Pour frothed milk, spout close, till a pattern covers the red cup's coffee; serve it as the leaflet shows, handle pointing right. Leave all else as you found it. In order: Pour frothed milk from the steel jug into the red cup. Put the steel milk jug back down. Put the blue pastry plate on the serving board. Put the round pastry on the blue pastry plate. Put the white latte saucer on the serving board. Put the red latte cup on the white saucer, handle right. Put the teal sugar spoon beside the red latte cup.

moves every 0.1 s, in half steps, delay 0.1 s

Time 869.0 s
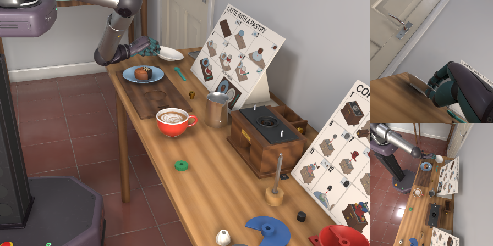C530 R474666681570559541551419529000t515540622i520554625m505553624r490540559l479539553e455593601

R518408477500496500500
R510406453500494500500t502529484i497478489r499501499l500501499e517416439
R503412424502490498500i495480490m500482488l500501499
R497422397502488498500
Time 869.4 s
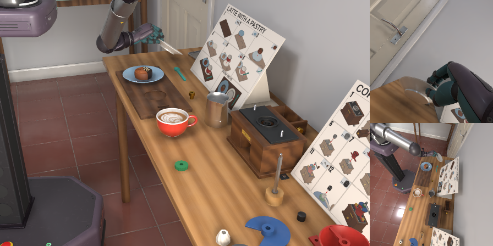C530 R477651678569559542550419531000t516542622i524554626m505554626r490541557l479541551e458580595

R495438377502486498500t502528485r500502499l500501499
R492452363500486500500
R490464355500486500500
R491472349500486500500
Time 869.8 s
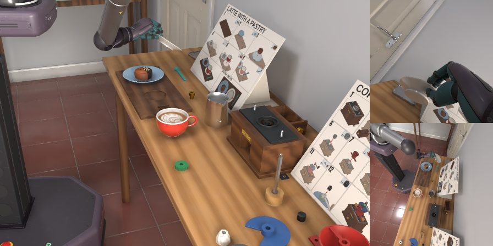C530 R476641658565559548548419535000t516542622i523555626m505554626r490543556l478542550e459565580

R491480347500486500500
R491488347500486500500
R491496349500486500500
R491504349500486500500
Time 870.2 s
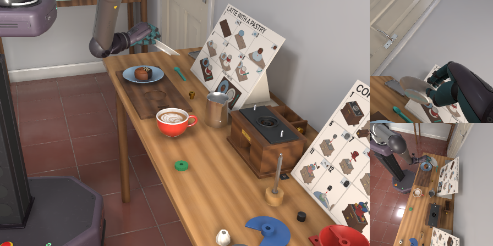C530 R474638633561559552545419538000t516542622i523555626m505554626r490543556l478542550e455552564

R491512349500486498500
R491520351502486500500
R492532357502486500500
R491544369500486500500
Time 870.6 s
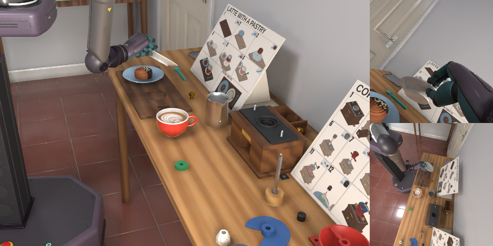C530 R473640609557559557541419542000t516542622i523555626m505554626r490543556l478542550e449548553

R492558387500488500500t501528485m500481488
R490568407500490500500
R488574429500492500500
R486574449
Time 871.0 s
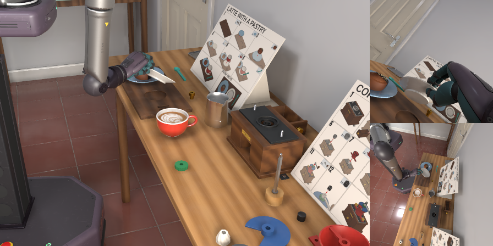C530 R472650591553559561539419544000t516542622i523554626m506554626r490543556l478542550e446554545

R485566467
R486554477
R485540485
R489528489
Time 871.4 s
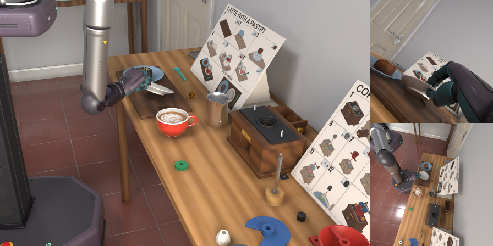C530 R470661584552558562538419545000t515541622i523554625m506554626r490543556l478542550e445566541

R493518493
hold
hold
Rt501530484i496482491
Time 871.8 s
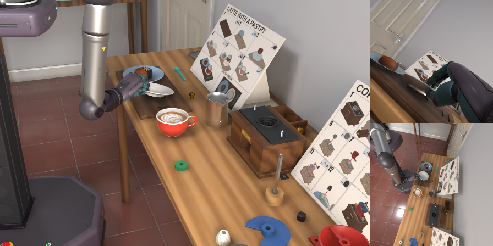C530 R469664583552559562538419545000t515540623i523553625m506553625r490543556l478542550e444570540

hold
hold
Ri495484493m499482489
hold
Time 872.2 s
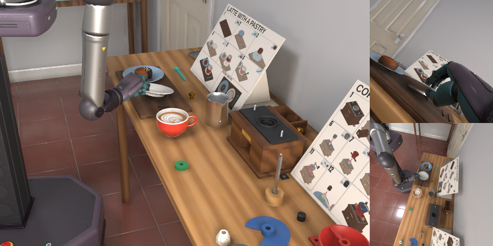C530 R469664583552559562538419545000t515540623i526552625m506553625r490543556l478542550e444570540

R498498504i493487494
hold
hold
Rt505531483i497484492
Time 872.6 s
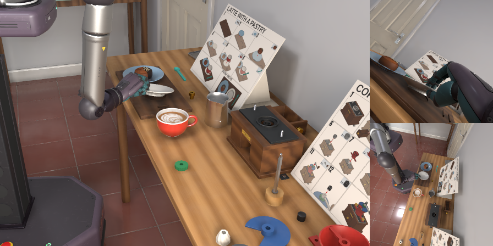C530 R469664583552559562538419545000t512539623i522552625m506553625r490543556l478542550e444570540

R500500502
hold
Rt505533483i494489495
R500502502
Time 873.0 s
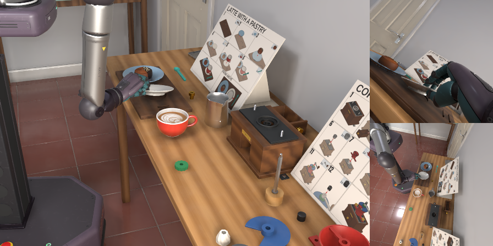C530 R469664584552559562538419545000t512539623i527549624m506553625r490543556l478542550e444570540

R502508500500498500500
R502518500t506532483i496486493
R500526498
R498528498
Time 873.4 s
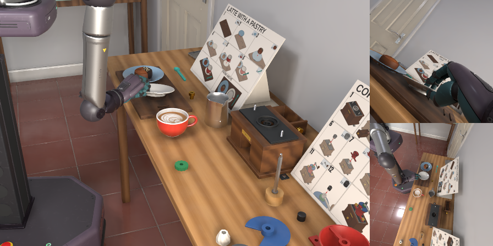C530 R469666584551558563538419545000t513539623i527550624m506553625r490543556l478542550e445571540

R496524498498500500500t506534482i493489495
R498514500t503519493i495494497m500491495
R500502504t500501500i501500500m500501500
R503494506t500498500i501501500m500503501
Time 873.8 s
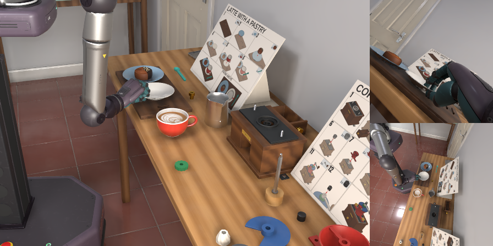C530 R469669583551559563537419545000t513537624i526551625m507552624r490543556l478542550e444575540

Rt499497499i502503499m499505500
Rt500495499i503511500m500508500r500499502l500499501
Rt501495500i500511500r500496504l501498505
Rt502495501i497507501r500499505l500499504
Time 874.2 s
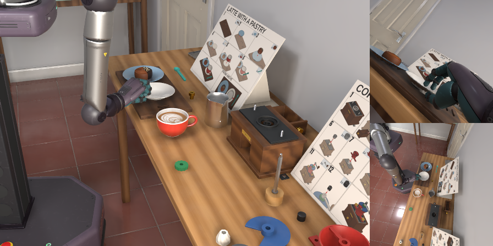C530 R470669584551559562538419545011t513533623i529558624m506559625r490542557l478541551e444574541

Rt503495502r500499503l501498504
Rt503495502i497500501r500501504l501499504
R494500497t503494501l501499504
R490500495t503494501r500501503
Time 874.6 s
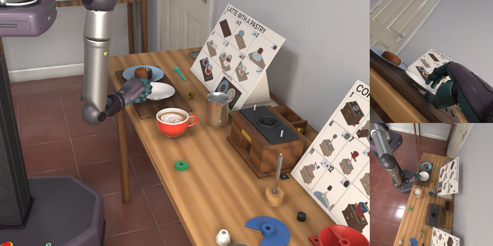C530 R470668584552559562537419546015t514532624i525562625m506562625r490541562l479539557e445574541

R485498489i499500500r500500502
R482496480t502494502l500500501
R478484474t501494502r500499501
R477470468496498498500r500499501
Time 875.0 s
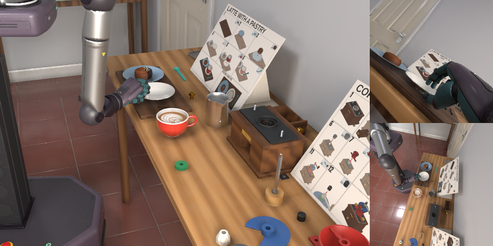C530 R468668582551559562537419546017t517530624i524562625m506562625r490541565l479539559e444574540

R483452460489494493500
R496440453477490488500t499496499i500506500m500507500
R515436443464484481500i500509500m500509501
R530440432450480474500t499500499i500505500m500505501e504402520
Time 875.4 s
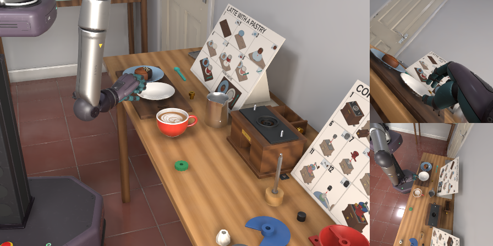C530 R466661575552562559533422553027t516524625i524566625m506566625r490540566l479539560e443566538

R543448423442476469500t499489500i500513500m500513500e502406524
R549456418437474466500t499496500i500505500m500505500
R552462414435474464500t499486500i500514500m500515500
R554468412435472464500t500497500i500503500m500503500
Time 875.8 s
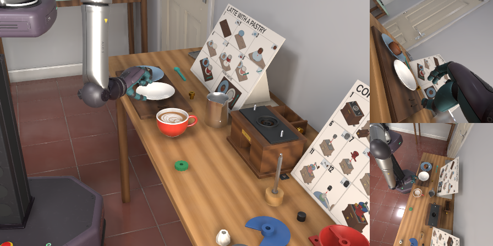C530 R473653562556569545511439579044t515517625i524576626m506576626r490540566l479539560e444551542

R554474410435474464500t500487500i500513500m500513500
R554480410435474466500t500479499i500521499m500521499
R549488416438476469500t500477498m500523499
R543494425444478471500i500510499
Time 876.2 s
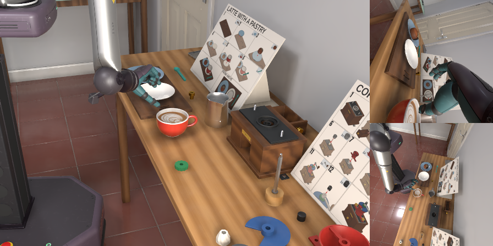C530 R483649546565571528489472595085t515498625i524597626m506597626r490540566l479539560e444543547

R531502444456482476500i500506499
R521504464469488483500
R510504481483494490500
R505502492
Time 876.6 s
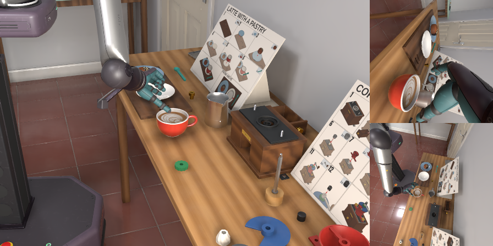C530 R488649537572567518477498597096t515488623i524606624m506606625r490540566l479539560e445541549

R500500498
hold
hold
hold
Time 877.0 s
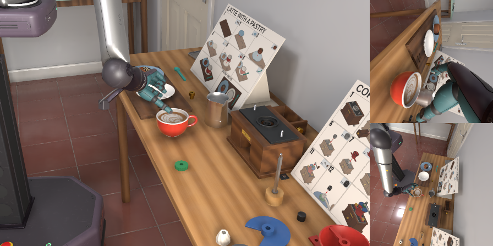C530 R489649536572567517477500597096t515488623i524606624m506606625r490540566l479539560e445541549

Rt500497499i500504499m500502500r500500501
Rt499489495i499512494m499509496r499499512l500499505
Rt499483490i498519488m499515491r497523541l499507529
Rt503482487i497519486m498515489r494565545l494540545
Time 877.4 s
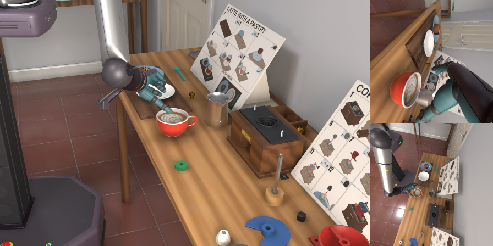C530 R489649536572567517477500597096t514480620i523612622m506612622r490539575l479538564e445541549

Rt503487488i498514488m498514488r498588520l489578523
Rt502493493i499508491m499510491l489575494
Rt497497497i500503496m500506495l496541482
Rt498499499r501508495l502512489
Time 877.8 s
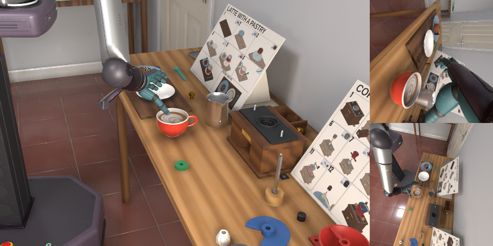C530 R489649536572567517477500597096t517464607i521630608m504629609r487626607l467617593e445541549

R498500502t499504503i500493505m500495505r500497503l504498502
R500508502t500510508i500494505m500490509r500492508l503497503
R504522502500502500500t500508507i500495504m500495504r500496504
R512544505t500503503i500496504m500495504r500495504l501498502
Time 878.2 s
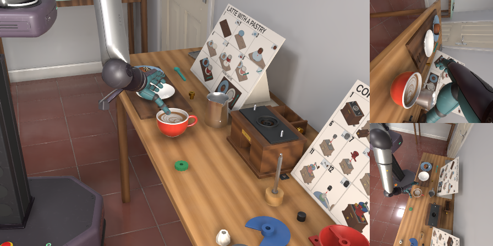C530 R489650536572567517477500597096t515470612i521624612m504623615r487624610l471618591e445541549

R518562506i500496503
R522568506500502500500t500501500m500498502
R520564506t500504503i500493505m500493504r500493505l500495504
R514548505t500511507i500488508m500488508r500488508l500488509
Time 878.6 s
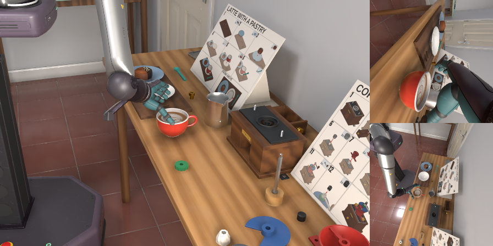C530 R492660537572567517478500598096t515473614i521620615m504620617r487620613l472617593e447548548

R508532505t500512507i500488508m500488507r500488507l500489508
R504516502i500486506m500488504r500488504l500490507
R502508500t500506503i500485504m500487502r500488502l500492505
Rt500513503i500494501m500490500r500493501l500493504
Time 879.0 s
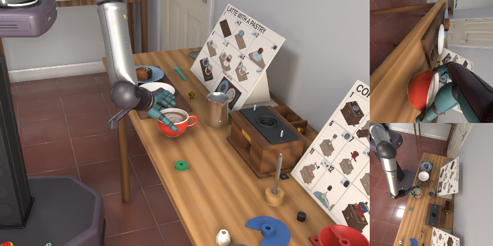C530 R494665537572567516478500598096t515484621i521606624m504606625r487607621l472604602e448555547

Rt501502501i501504499m500494500r500494500l500497501
Rt502508503i501500500m500499500l500498501
Rt502522505i500489503m500496501
Rt502539505i499481504m500490501
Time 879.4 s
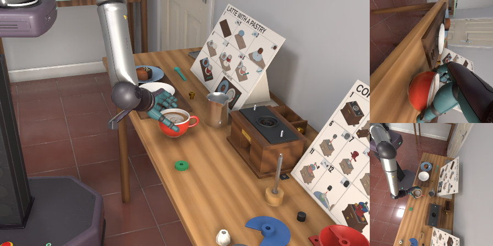C530 R494665537572567516478500598096t514486622i521602625m504598625r487597621l472596606e448555547

Rt502542503i499479503m500486500
Rt503542503i499476503m501482499r500497500l500498501
Ri499476502m501481498r500496500
Rm501480499l501498501
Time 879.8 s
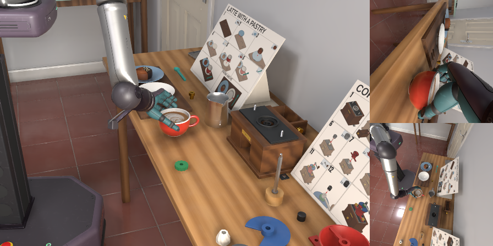C530 R494665537572567516478500598091t513494624i521599626m503599625r487595621l472596607e448555547

Rt503538502m501479499
R496498502
R496494500
R496488500
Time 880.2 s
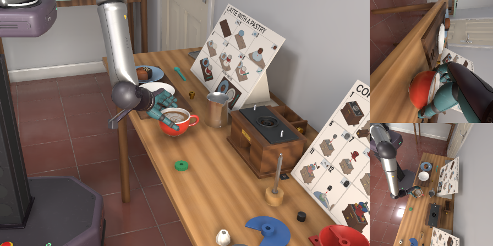C530 R494665537572567516478500598090t514495625i521599626m503600625r487593621l473595607e448555547

R498478502500502500500
R497468506500504498500
R497458514500510498500t498537501i498477502
R492458521500514498500
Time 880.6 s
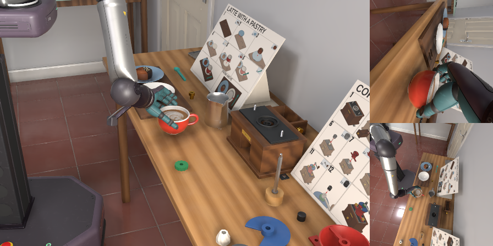C530 R494662537573567515480500598090t517494625i522599626m504600625r487593621l473595607e448552548

R489456531500520500500t496536501
R488460541500526500500
R486466549500532500500
R483474555500536500500
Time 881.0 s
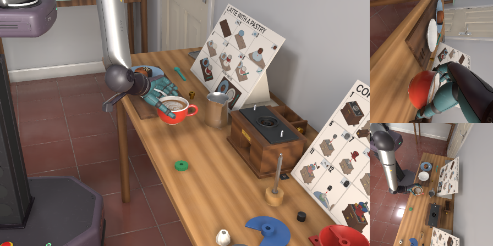C530 R493656542574567506492500600090t515495625i521599626m504600625r487593621l473595607e447543551

R483480561500538500500
R481484561500540500500t497536501m502478498
R483486563500540500500
R483488563500538500500
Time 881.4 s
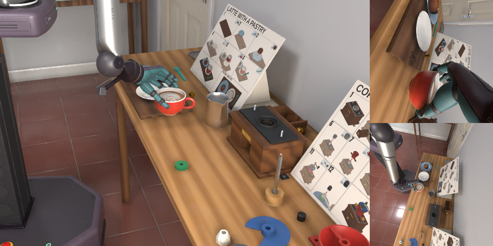C530 R490653551574567490514500599090t515494625i522599626m504599625r487593621l473595607e446534557

R483490563500538500500
R482492565500538500500
R483492563500540500500
R483492563500540498500
